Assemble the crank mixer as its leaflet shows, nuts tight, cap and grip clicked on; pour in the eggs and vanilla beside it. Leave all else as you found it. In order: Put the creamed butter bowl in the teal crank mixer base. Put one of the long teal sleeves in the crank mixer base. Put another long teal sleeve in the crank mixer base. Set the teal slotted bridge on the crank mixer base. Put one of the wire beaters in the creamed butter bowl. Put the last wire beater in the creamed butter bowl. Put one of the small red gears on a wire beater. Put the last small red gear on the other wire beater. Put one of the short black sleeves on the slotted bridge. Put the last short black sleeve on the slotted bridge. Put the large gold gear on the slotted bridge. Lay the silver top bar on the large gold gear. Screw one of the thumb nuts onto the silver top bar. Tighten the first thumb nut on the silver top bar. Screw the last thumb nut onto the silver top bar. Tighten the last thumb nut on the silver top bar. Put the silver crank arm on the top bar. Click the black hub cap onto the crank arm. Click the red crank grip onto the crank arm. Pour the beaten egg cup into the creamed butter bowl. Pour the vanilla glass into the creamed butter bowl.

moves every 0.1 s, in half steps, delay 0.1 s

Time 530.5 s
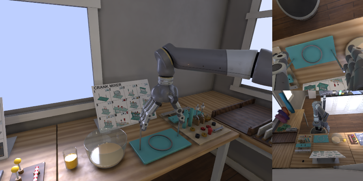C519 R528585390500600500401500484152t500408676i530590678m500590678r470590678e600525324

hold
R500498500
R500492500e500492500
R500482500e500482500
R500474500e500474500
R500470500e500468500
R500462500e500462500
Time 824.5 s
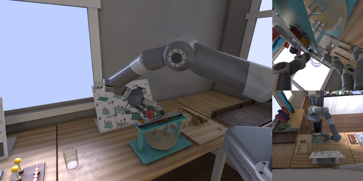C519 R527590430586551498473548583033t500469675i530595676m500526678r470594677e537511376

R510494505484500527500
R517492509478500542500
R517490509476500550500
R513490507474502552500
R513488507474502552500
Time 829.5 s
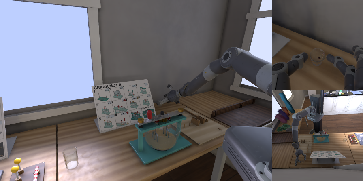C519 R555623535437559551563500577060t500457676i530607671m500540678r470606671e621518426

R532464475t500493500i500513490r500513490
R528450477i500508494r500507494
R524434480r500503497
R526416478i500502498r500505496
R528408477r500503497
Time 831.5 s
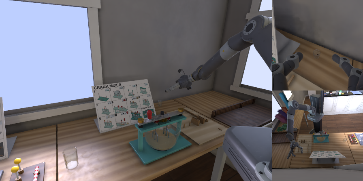C519 R569591524437559551563500577079t500448676i530624657m500550678r470625657e628490412

hold
hold
hold
hold
hold
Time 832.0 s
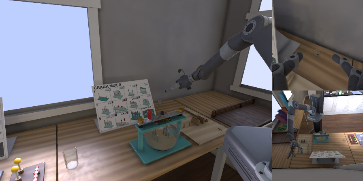C519 R569591524437559551563500577079t500448676i530624657m500550678r470625657e628490412

hold
hold
hold
hold
hold
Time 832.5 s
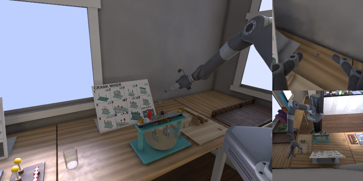C519 R569591524437559551563500577079t500448676i530624657m500550678r470625657e628490412

done
